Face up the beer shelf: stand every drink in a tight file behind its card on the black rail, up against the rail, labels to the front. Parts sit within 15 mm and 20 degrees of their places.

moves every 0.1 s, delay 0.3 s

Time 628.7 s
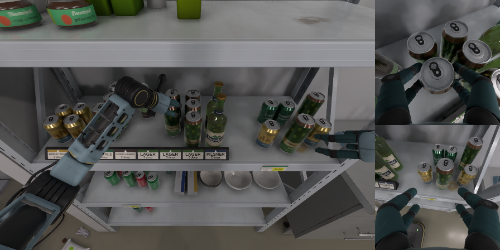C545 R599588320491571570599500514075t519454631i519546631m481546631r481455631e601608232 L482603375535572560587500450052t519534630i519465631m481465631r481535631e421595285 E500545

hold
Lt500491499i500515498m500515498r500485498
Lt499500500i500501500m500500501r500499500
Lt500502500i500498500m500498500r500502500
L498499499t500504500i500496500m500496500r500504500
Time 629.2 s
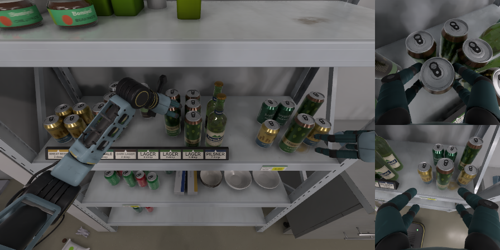C545 R599588320491571570599500514075t519454631i519546631m481546631r481455631e601608233 L482603375535572560586500449054t519535630i519465631m481464631r481536631e421595286 E500545

Lt500508500i500492500m500492500r500508500
L498497499t500509500i500492500r500508500
L498491496501500499500t500506500i500495500m500495500r500506500
L496483493503500498500t500502501m500499500r500502500
L490474488507499496500
L481469483510498494500r500499500
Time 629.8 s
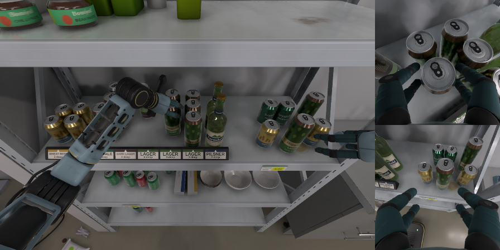C545 R599588320491571570599500514075t519454631i519546631m481546631r481455631e601608233 L482603375535572559586500449068t519542631i519458631m481458631r481542631e421595286 E500545

L468469479511496494500
L456474476511495494500t499499500e463507471
L447482477508493496500e460504469
L441489480504492498500
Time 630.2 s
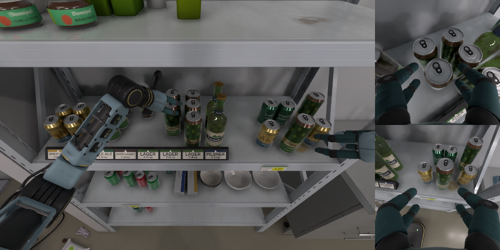C545 R599588320490571570599500514075t519454631i519546631m481546631r481455631e601608232 L479596372537567564587500450072t519544631i519456631m481456631r481544631e417596284 E500545

L439495483500491500500
L438498485497491501500
L438499486495490502500
L438499486495490502500
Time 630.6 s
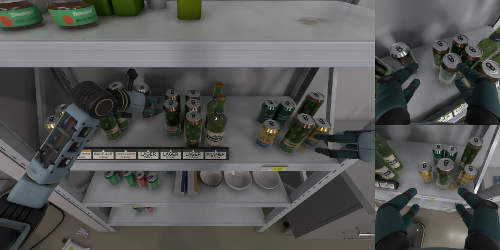C545 R600588320490571570599500514075t519454631i519546631m481546631r481455631e601608233 L466589366536558573590500456071t518544631i519456631m481456631r481544631e405598274 E500545

L437499486495490502500
L437499485495490502500
L440499486495490502500
L446499487495491501500e481487479
